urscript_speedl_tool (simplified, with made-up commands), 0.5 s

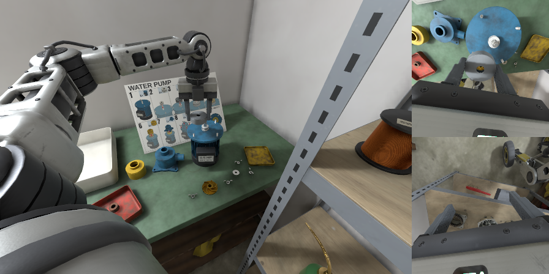R 338 473 -394, 0 100 0, -78 0 63, 110. L -24 287 465, 0 100 -1, 100 0 7, 55. Base. Head 39 39. Camera 519, 0 63 78, 100 0 0

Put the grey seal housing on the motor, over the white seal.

right: speedl(in_tool([0.000, 0.000, 0.000, 0.00, 0.00, 0.00]), a=5)
right: rq_move(0)
left: speedl(in_tool([0.061, 0.041, 0.027, 0.00, 0.00, 0.00]), a=5)
left: rq_move(150)
set_base([0.000, 0.000, 0.000])
set_head([0.00, 0.00])
